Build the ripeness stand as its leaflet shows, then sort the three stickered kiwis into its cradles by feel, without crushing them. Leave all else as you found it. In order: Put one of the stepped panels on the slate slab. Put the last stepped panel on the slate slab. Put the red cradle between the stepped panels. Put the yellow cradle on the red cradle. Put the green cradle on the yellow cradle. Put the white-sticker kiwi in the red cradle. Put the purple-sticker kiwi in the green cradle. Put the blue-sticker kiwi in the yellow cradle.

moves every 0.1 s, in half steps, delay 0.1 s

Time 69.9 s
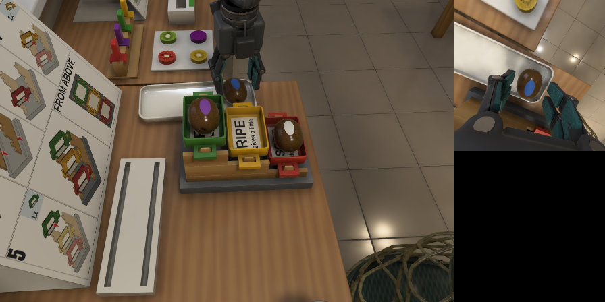C554 R506624384500600500597500524064e601546453

R501526498
R501512498
R501504498
R500500500
R500500500500500500484
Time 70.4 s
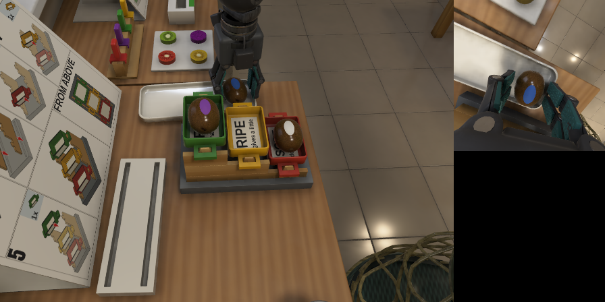C554 R506629384500600500597500524064e600548454

hold
hold
hold
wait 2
R498500499500500500494
hold
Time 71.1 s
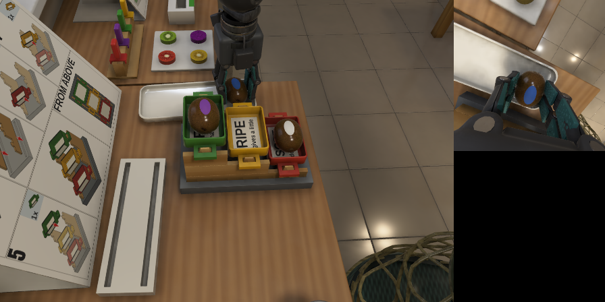C554 R506629384500600500597500524049e600548454

R501500498
hold
hold
hold
R500478500
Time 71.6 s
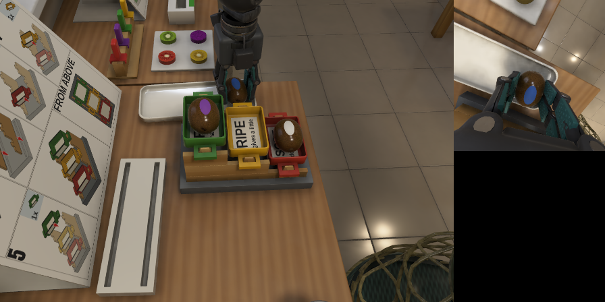C554 R506629383500600500597500524047e600548454

R500454497
R501426488500504500500e509476491
R503408475501506498500e505468486
R505406457500508500500
R509416438498508499500
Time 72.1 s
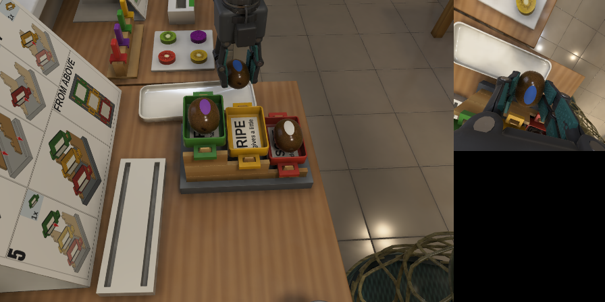C554 R506612380500600500598500521046e601543452

R511428422498510499500
R510442412498510499500e474450457
R512456406498510499500e469454454
R513470404498508499500e467458453
R512498416498508499500e467470460
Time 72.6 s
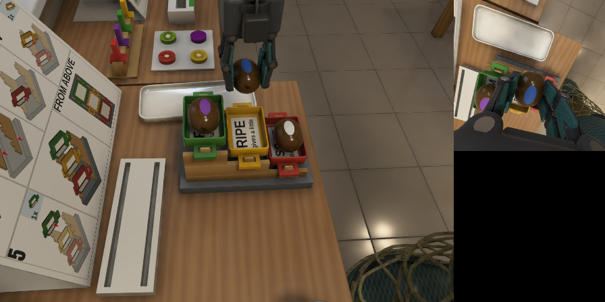C554 R509597358501600499599500512046e596529441

R510524434498508499500e468482468
R506540460e475498483
R503542482e483508496
R501528496499502502500e491510503
R501512498e498504503
